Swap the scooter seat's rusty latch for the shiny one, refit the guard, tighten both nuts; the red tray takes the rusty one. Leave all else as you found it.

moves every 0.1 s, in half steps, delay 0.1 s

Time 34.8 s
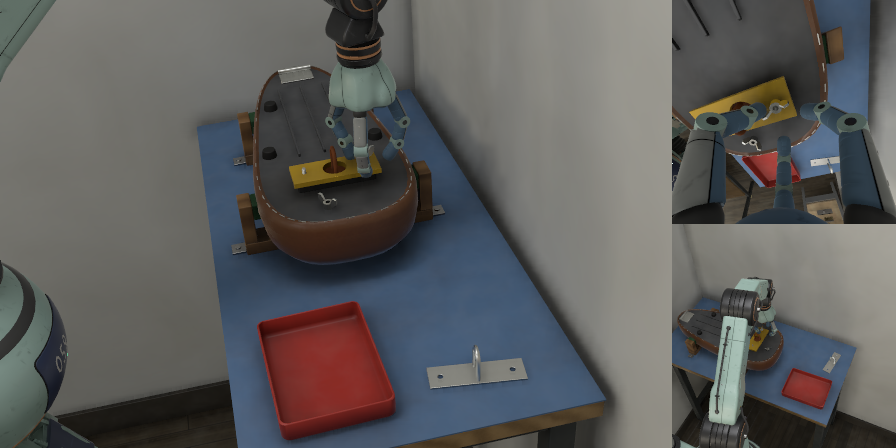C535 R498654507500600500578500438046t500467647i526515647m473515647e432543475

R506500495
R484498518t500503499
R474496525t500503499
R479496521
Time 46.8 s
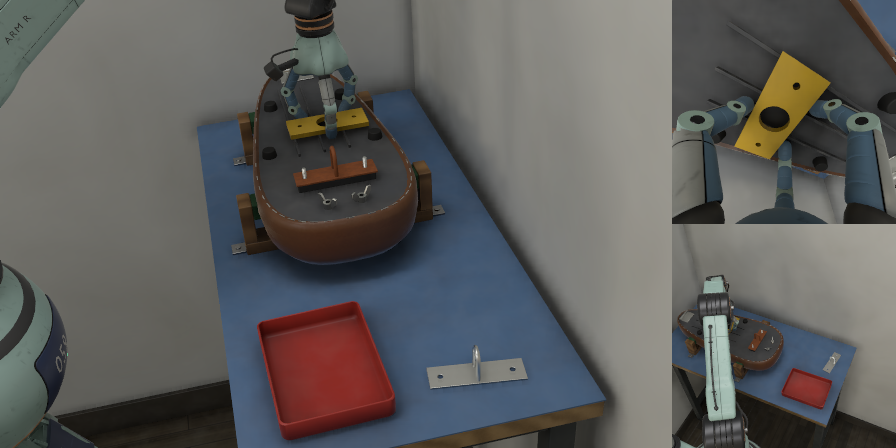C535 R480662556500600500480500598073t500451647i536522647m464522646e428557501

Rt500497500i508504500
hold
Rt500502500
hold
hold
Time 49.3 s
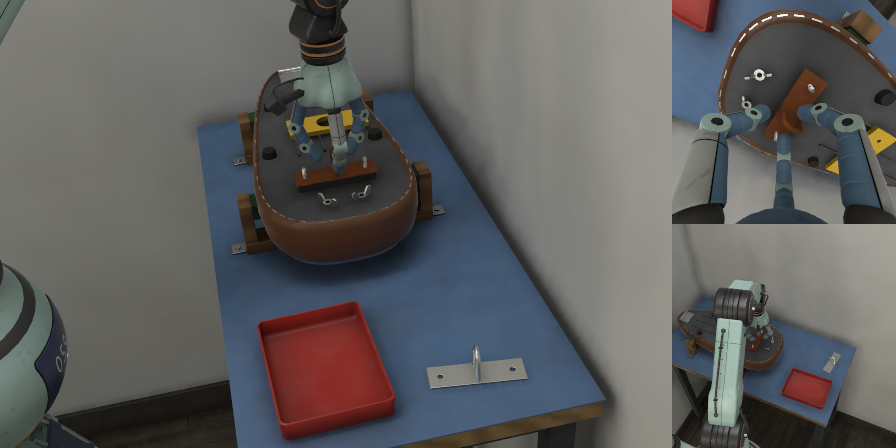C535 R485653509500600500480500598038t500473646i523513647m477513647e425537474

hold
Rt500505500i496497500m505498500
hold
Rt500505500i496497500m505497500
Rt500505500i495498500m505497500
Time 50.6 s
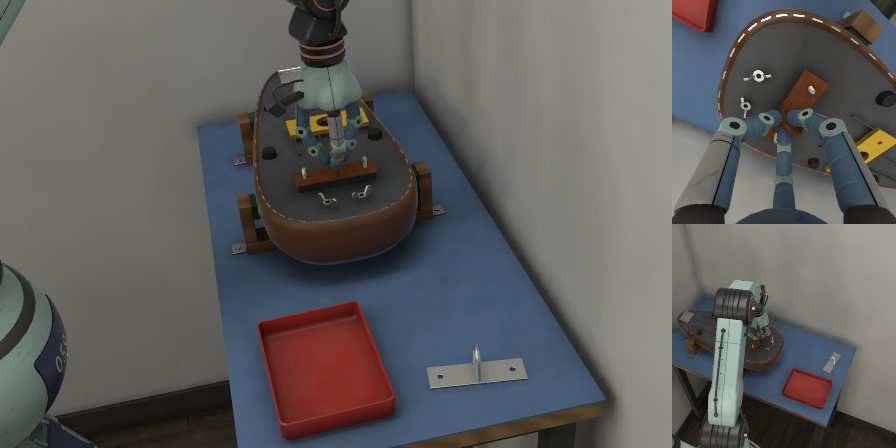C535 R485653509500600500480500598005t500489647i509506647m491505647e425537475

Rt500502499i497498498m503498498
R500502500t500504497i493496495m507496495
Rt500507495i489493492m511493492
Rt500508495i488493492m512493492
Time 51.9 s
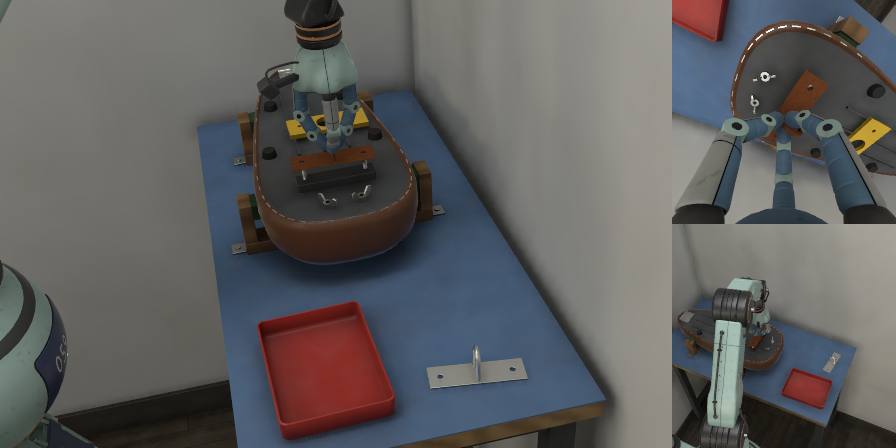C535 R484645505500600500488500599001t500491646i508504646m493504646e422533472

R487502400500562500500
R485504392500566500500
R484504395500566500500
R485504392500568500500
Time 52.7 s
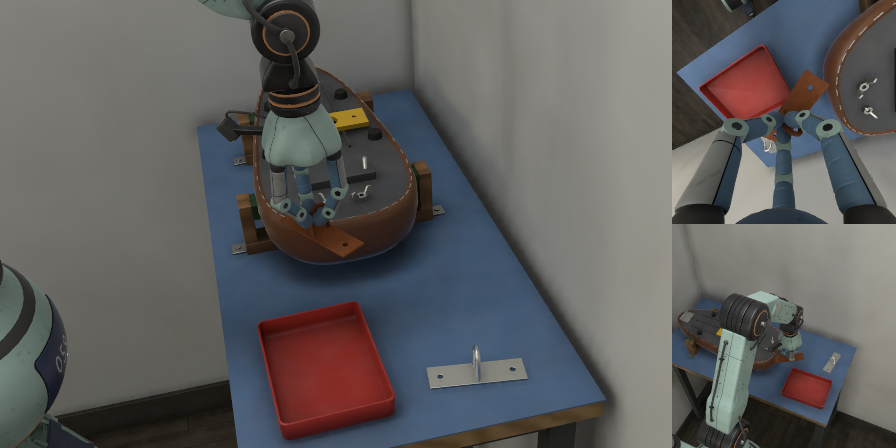C535 R478647458500600501580499561001t500491646i508504646m493504646e414525453

R486528403498560501500
R489548415498554501500
R494568443498536501500
R496580469498520501500
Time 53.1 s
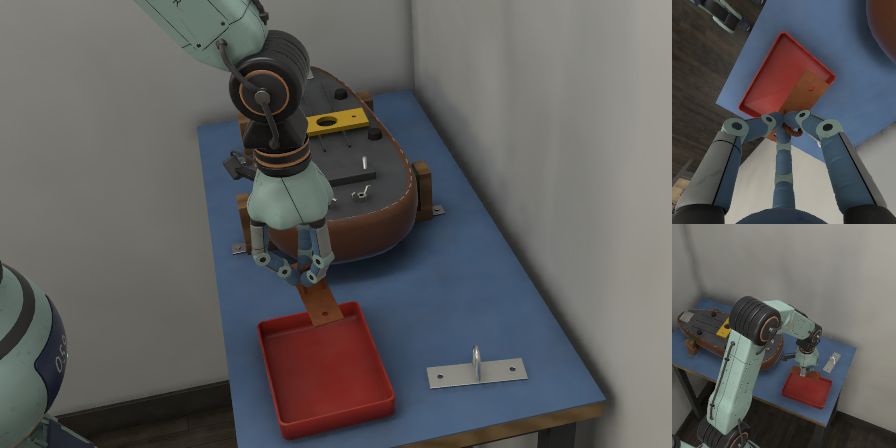C535 R475657440500600500597500526001t500491646i508505646m493504646e419528447

R499566489
R499544498
R498522501
R500506500
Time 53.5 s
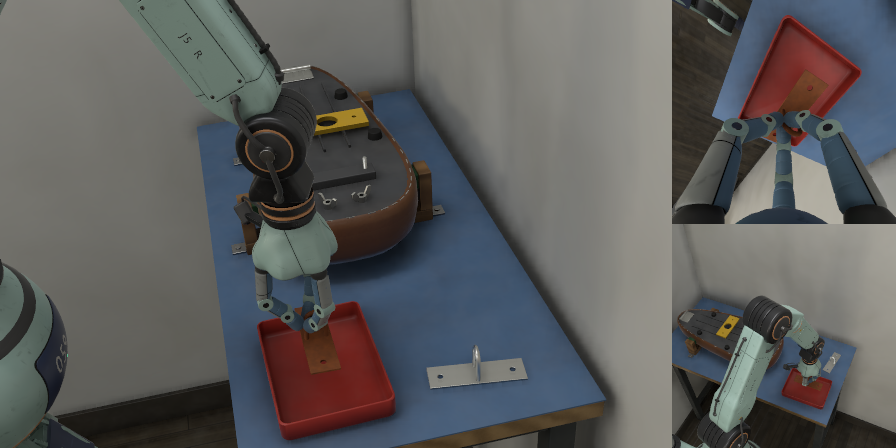C535 R475667438499600500597501523001t500491646i508505646m493504646e426532446

hold
hold
R501520506
R501540511
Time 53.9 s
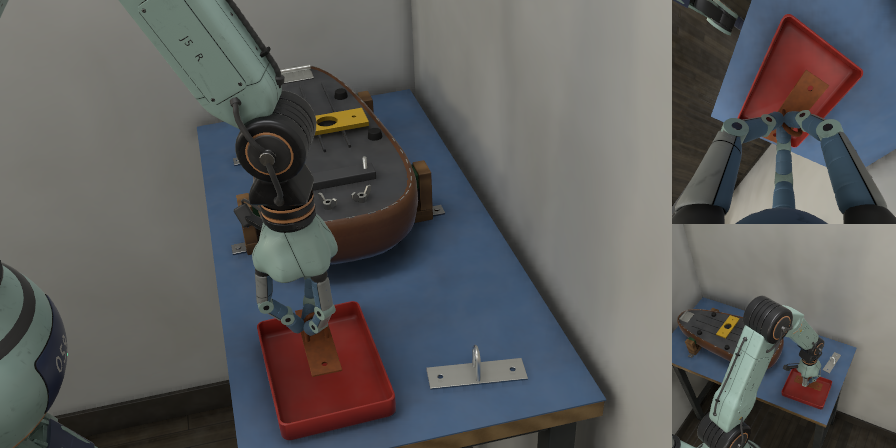C535 R475669439500600500597500523001t500491646i508505646m493504646e428534446

R502556508
R502560504
R499550503
R500532500t500505497i492495495m508496495
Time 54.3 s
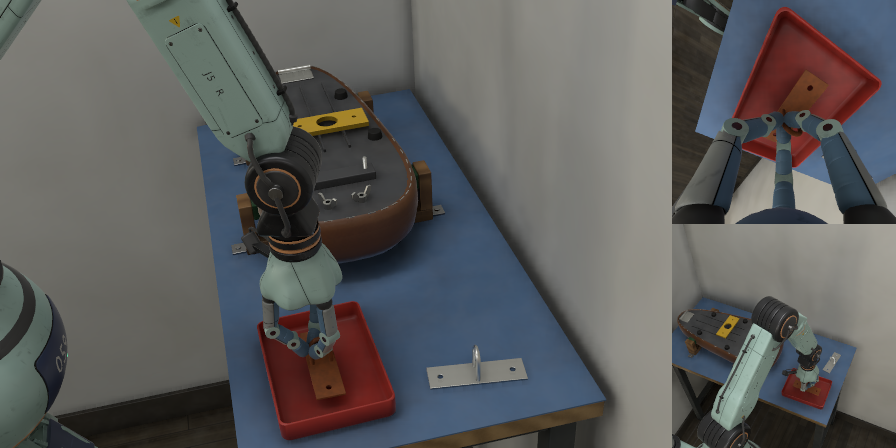C535 R475681440500600500597501523001t500491646i508505646m493504646e435541446

R498516501t500502499i497498498m503499498
R500504500t500499500i501501500m499500500
Rt500497500i503502500m497502500
Rt500495500i504502500m496502500
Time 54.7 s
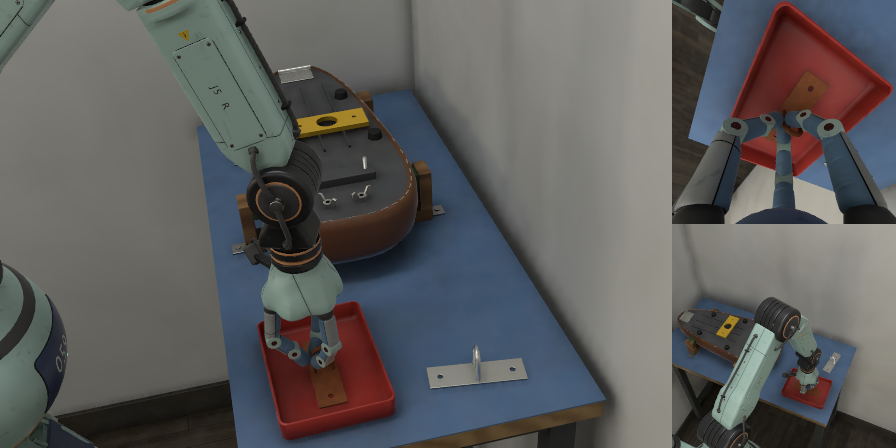C535 R475683440500600500597500523004t500490646i509505647m491505647e437542446

Rt500483500i515508500m484509500
Rm486508500
Rt500490500i510506500m490506500
hold
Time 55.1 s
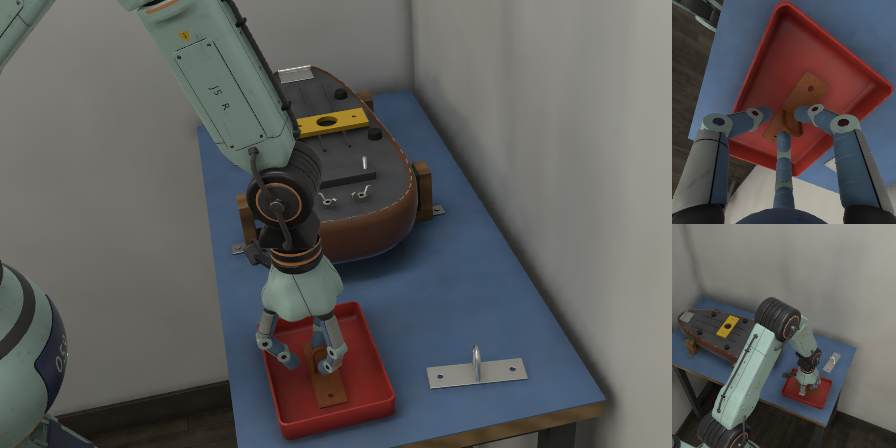C535 R475683440500600500597500523034t500474646i521512646m479512646e437542446

Rt500500501
hold
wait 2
R500480500
R502458499
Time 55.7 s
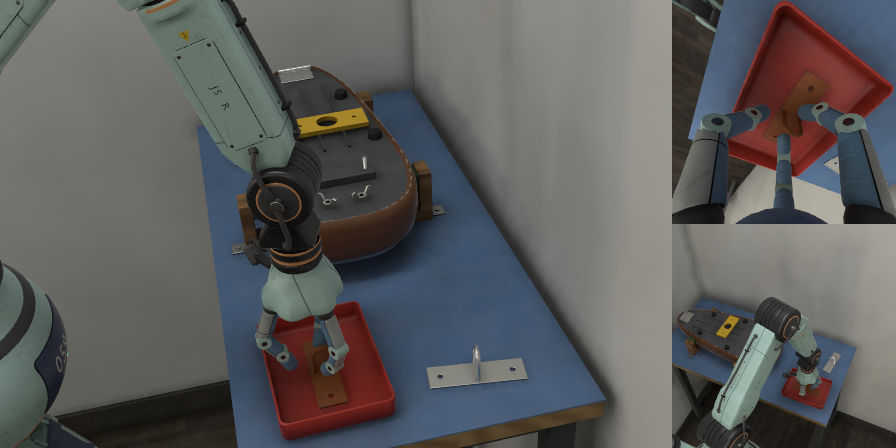C535 R475683440500600500597500523038t500473647i524514646m476513647e437542446

R513436499500490500500
R529430495500476500500
R560452492500452500500
R589482487500430500500
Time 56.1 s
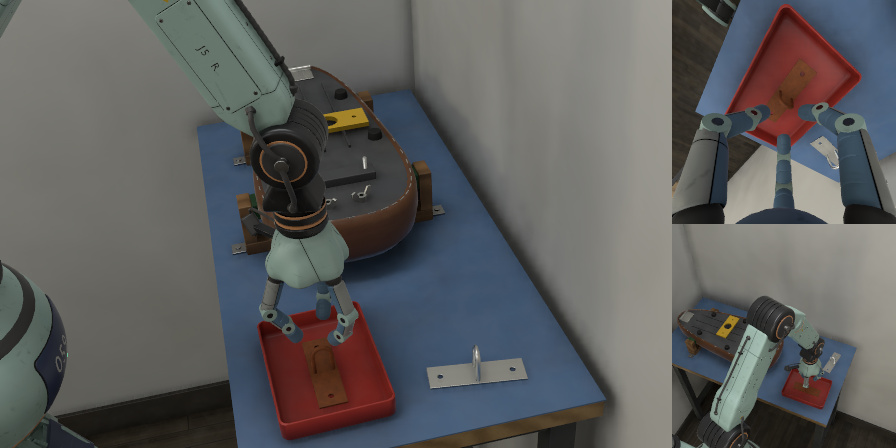C535 R481669439500600500591500541038t500473647i524514646m476513647e430536446

R605498484500420500500
R607504483500418500500
R605504484499418498500
R603504485499418498500
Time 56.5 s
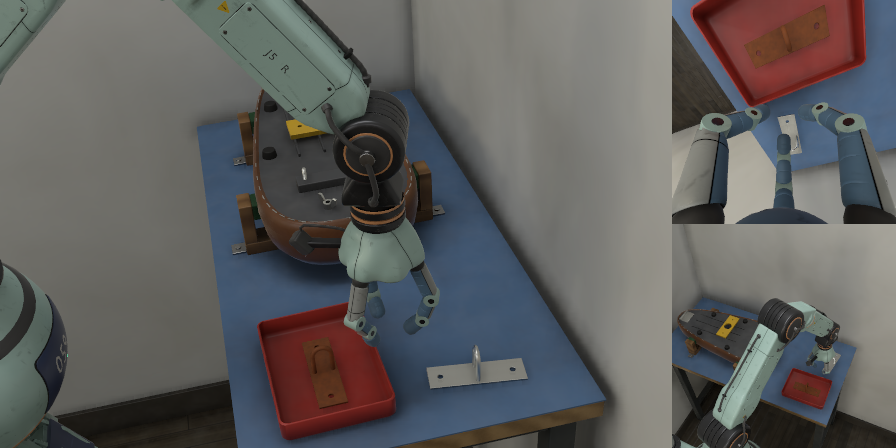C535 R504669436500600500552500586038t500473647i524514646m476513647e441547444

R597504486499422498500
R586504486499432498500
R566502491499448498500
R542502496499466498500
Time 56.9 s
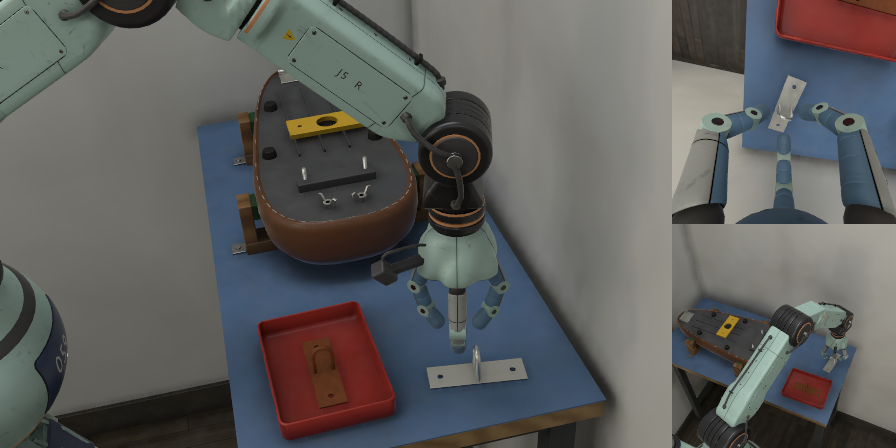C535 R523670433499600500504500600038t500473647i524514646m476513647e450560442

R521500497499482498500
hold
hold
hold
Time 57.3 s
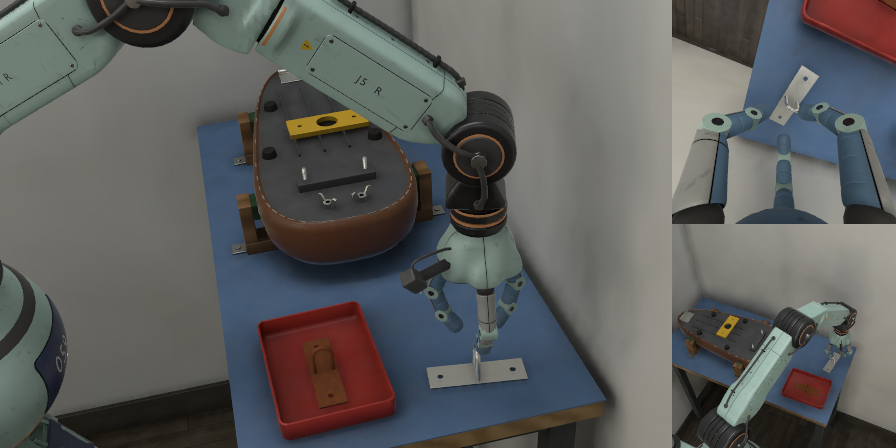C535 R525670432500600500495500600038t500473647i524514646m476513647e451562442

hold
R500518504
R499534507502500499500
R501550506
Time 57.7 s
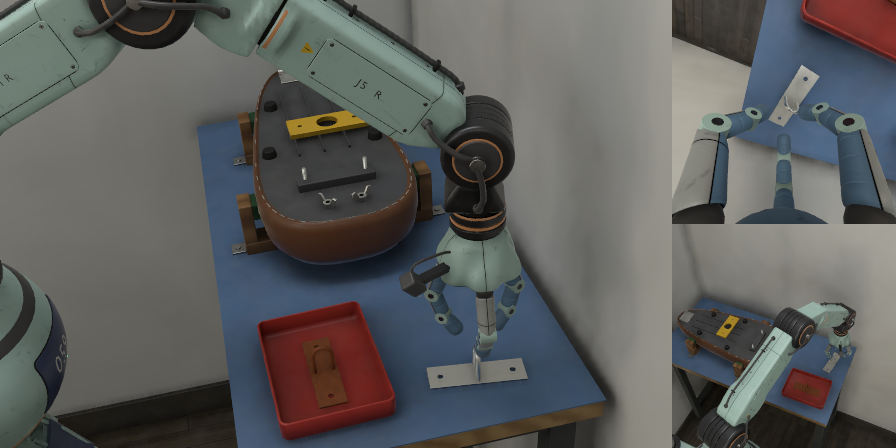C535 R525673433500600500496500600038t500473647i524514646m476513647e452564442

R501556502
R499548503
R500534500
R500516500
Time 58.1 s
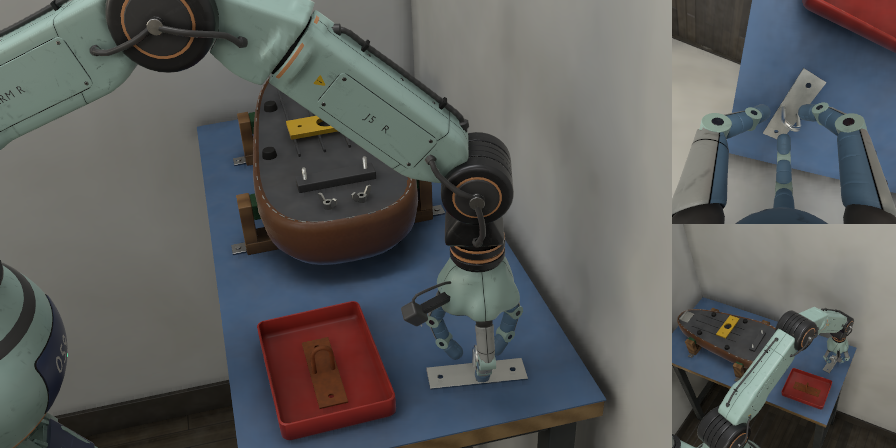C535 R525683434500600500495500600038t500473647i524514646m476513647e455570442

hold
hold
Rt500506500i496498500m504498500
hold
Rt500506500i496498500m504498500
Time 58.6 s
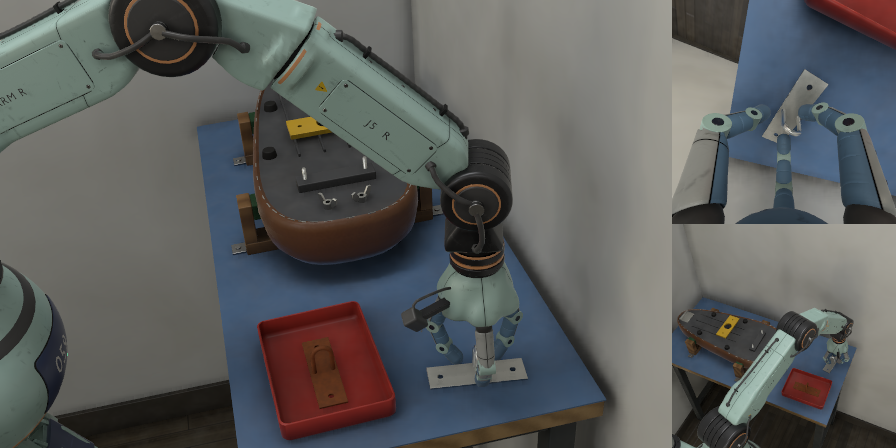C535 R525684433500600500496500600034t500476647i522513647m478513647e455570442

Rt500506500i496497500m504498500
Rt500506500i496497500m504498500
Rt500506500i496497500m504497500
Rt500506500i496498500m504497500
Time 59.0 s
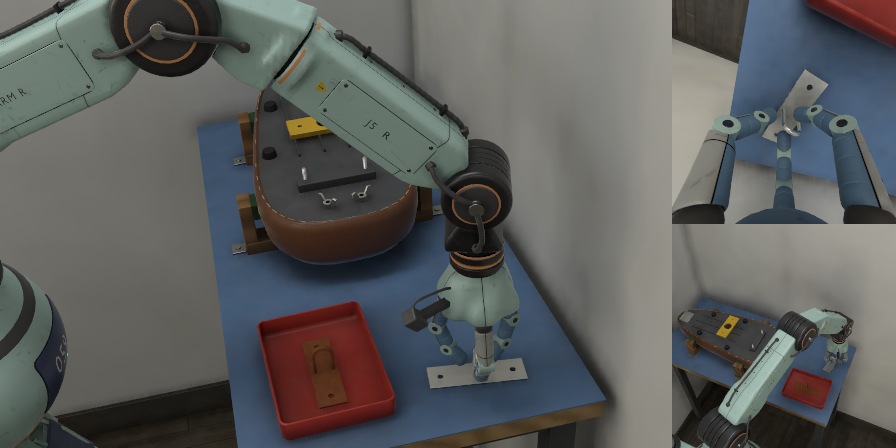C535 R525684433500600500496500600021t500484647i517510647m483510647e455570442

Rt500506500i496498500m504497500
Rt500506500i496498500m505498500
Ri496497500m505498500
Rt500500499i495497500m505498500
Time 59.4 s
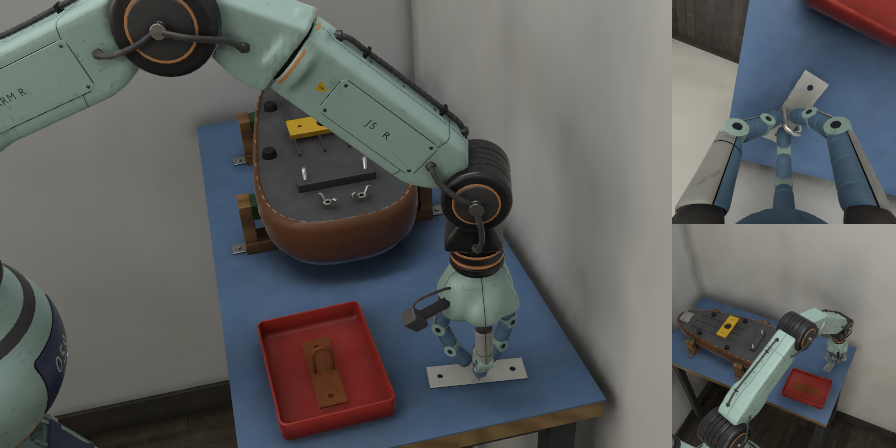C535 R525684433500600500496500600011t500490647i513508647m487507647e455570442

Ri495497500m505497500
Ri495497500m505497500
Rt500501500i498499499m502499499
Rt500505498i494497496m506497496
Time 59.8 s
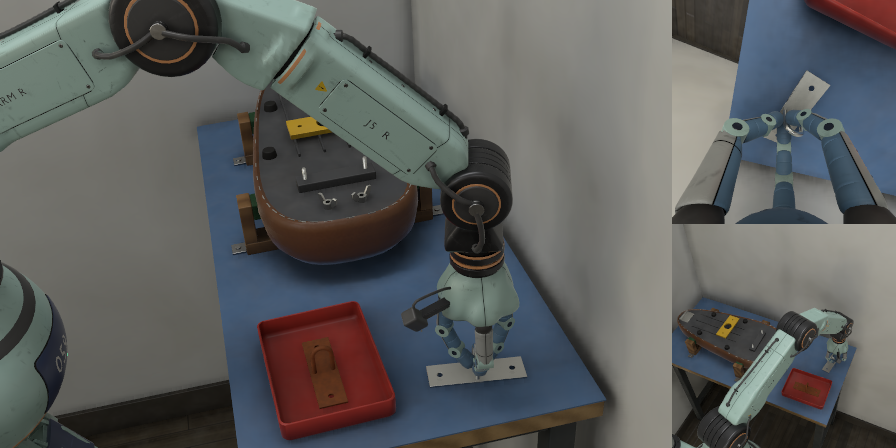C535 R525684434501600500496500600004t500490646i509504648m491505648e455570442

Rt500508496i490495493m510495493
Rt500508496i489495493m511494493
R500496500
R500482500
R500464500
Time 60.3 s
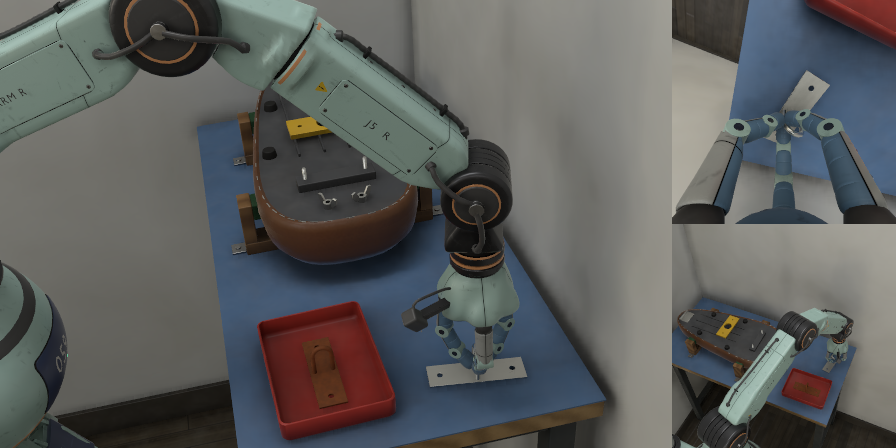C535 R525683433500600500496500600001t500493645i509504646m492504646e455569442

R500438500i489495494
R500418500
R498404501
R497398504501498502500
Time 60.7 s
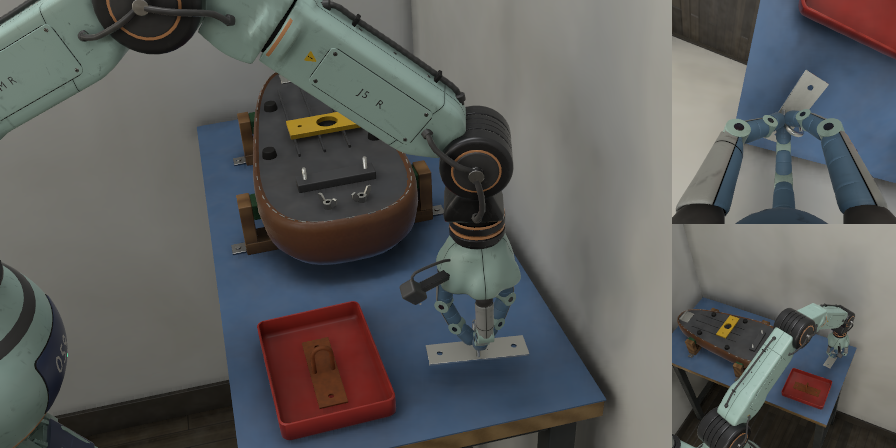C535 R525672433501600500496500600001t500493645i509504646m492504646e452563442

R490398516
R480406533
R468426559498496501500
R460450576
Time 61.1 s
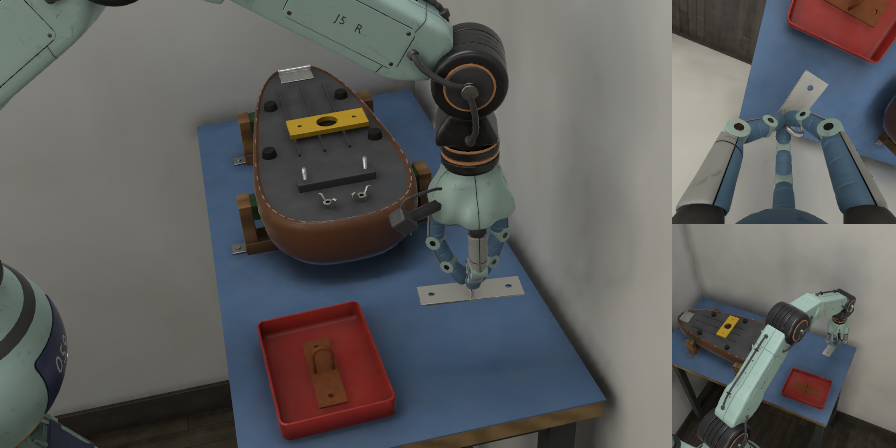C535 R522648439501600500495500600001t500493645i509504646m492504646e442548446

R455470587501496502500i489496494m511496494
R453484588503494501500
R451494593
R451500593500496500500
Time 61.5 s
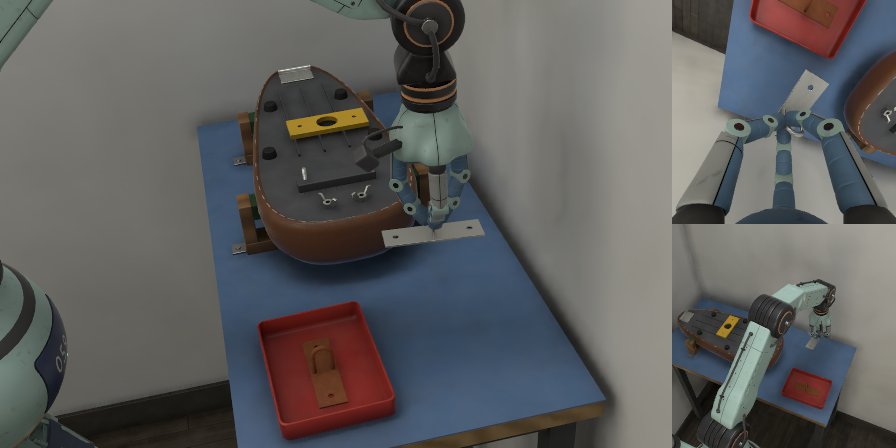C535 R512643458500600500490500600001t500493645i509504646m492505646e434539454

R452502591500494500500
R452502591501494502500
R449502594501494502500
R449502594501494502500
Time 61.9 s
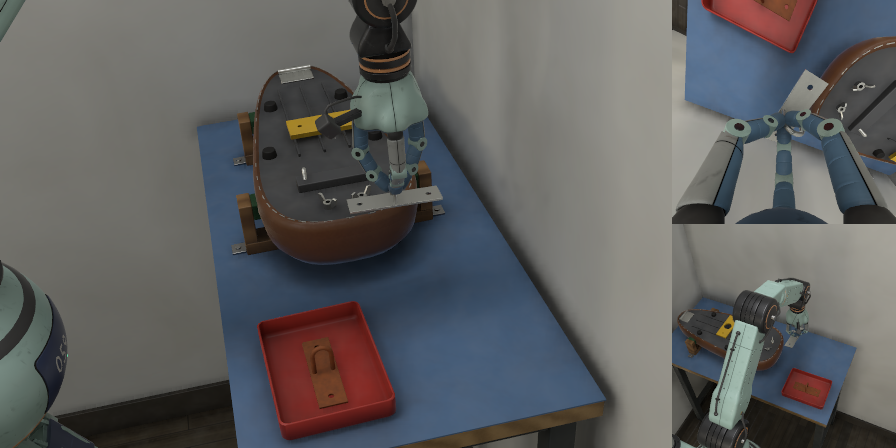C535 R502643478500600500487500599001t500493645i509504646m492505646e428535462

R451500593
R452502591503496501500
R454502585503494501500
R456502580500494500500
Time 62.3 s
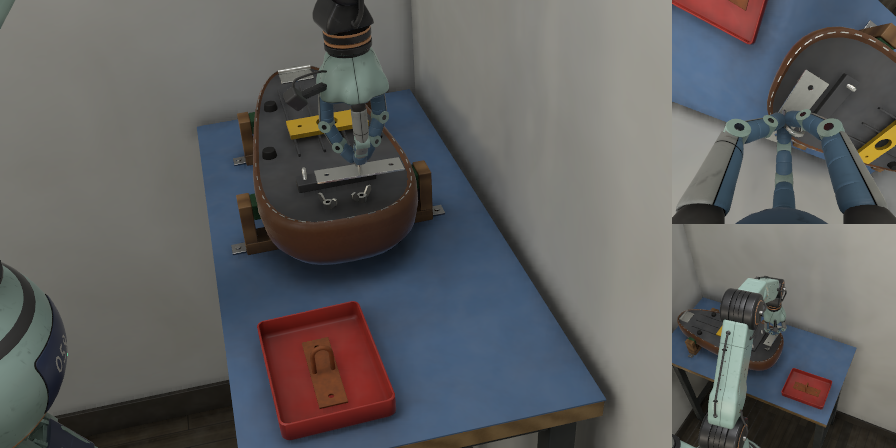C535 R493644495500600500484500599001t500493645i509504646m492505646e424534468

R468506559
R481508535
R493506514503500501500
hold
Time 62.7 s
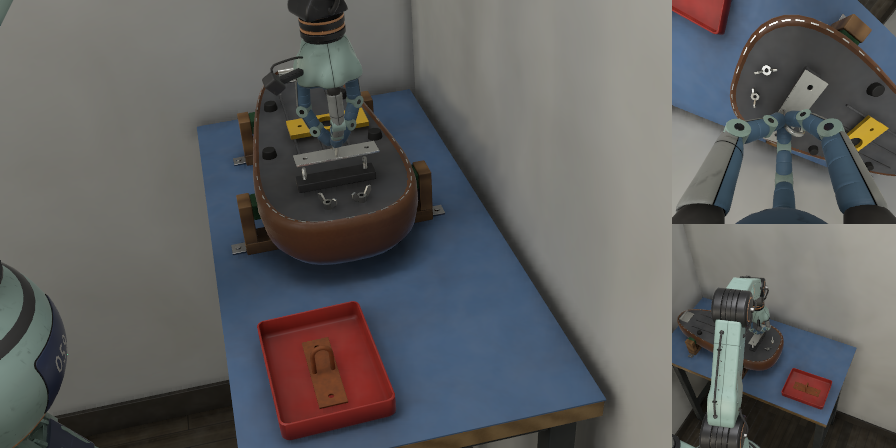C535 R485645509500600500481500598001t500493645i509504646m492505646e422534473

hold
hold
hold
R499508498i488496494
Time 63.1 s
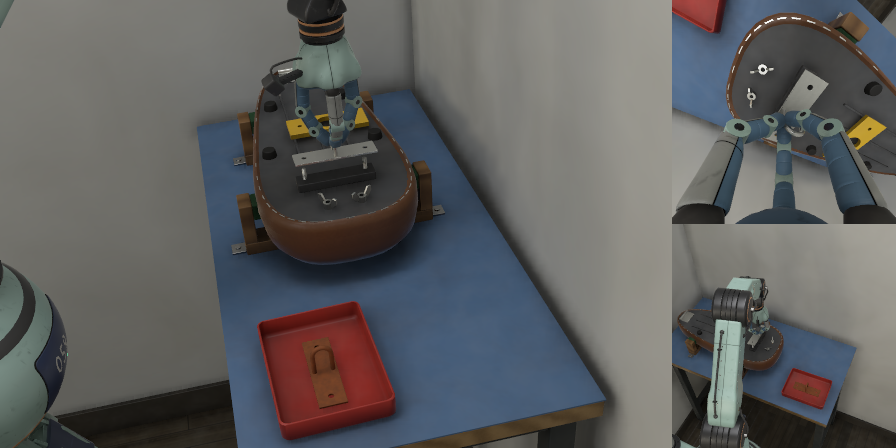C535 R485645509500600500481500598001t500493645i509504646m492505646e422534473

R499516498
R499520498
R500518500
R500516500m512496493
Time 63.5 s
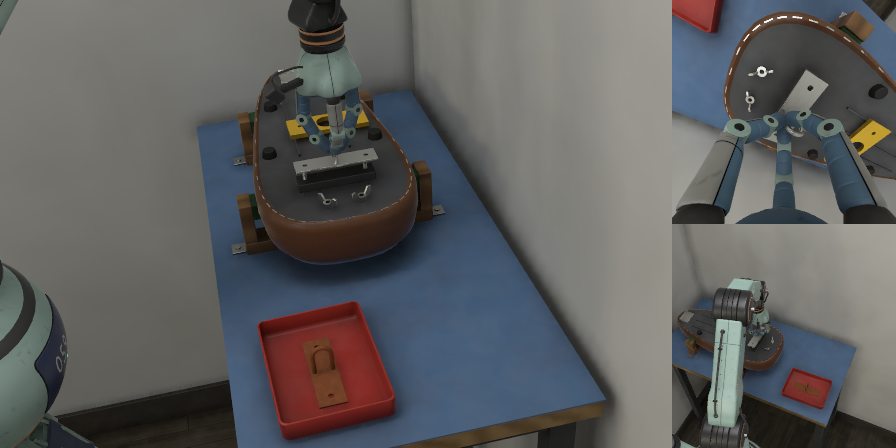C535 R485649509500600500481500598001t500493645i508505646m492505646e424535473

R500514500
R498522501
R499530503m510497495
R499526503498500501500
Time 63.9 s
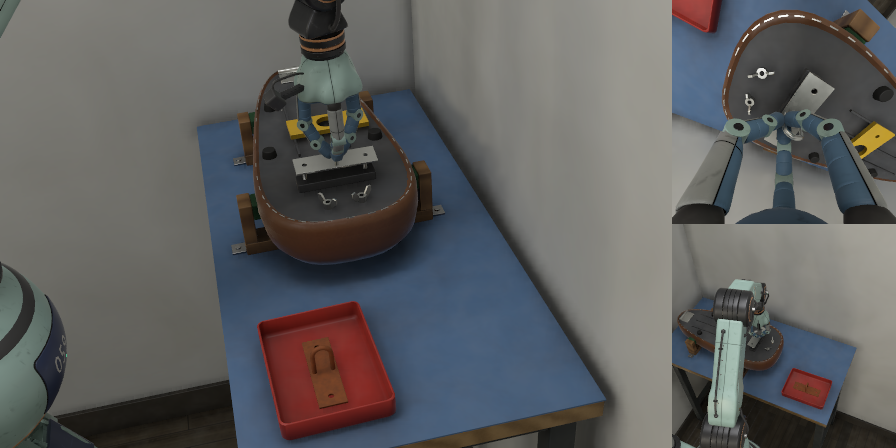C535 R485652508500600501481499598001t500491646i507504646m494505645e425536474

Rt500510495i490497495m508497496
Ri492497496m506496497
hold
R499506503
R499498503t500512494i493497497
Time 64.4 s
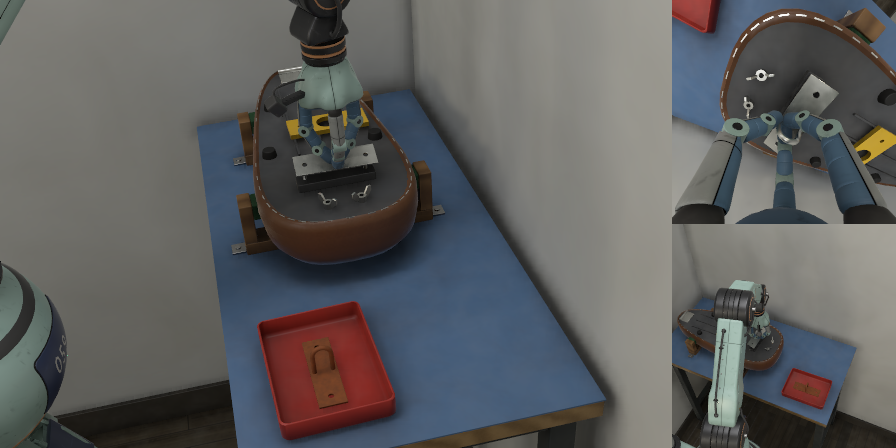C535 R485652508500600500481500598001t500490647i506504645m494504645e425537474

R498492501
R497494499500498500500m505495497
R498498496500496500500t500511494i493494495m505493496
hold
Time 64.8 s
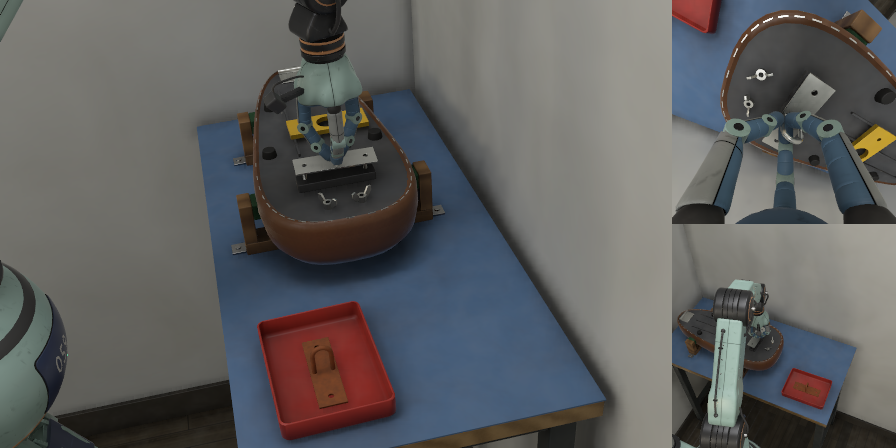C535 R485651508500600500480500598001t500492646i507506646m494506646e424536474

hold
hold
hold
hold
Ri493493495m505492496
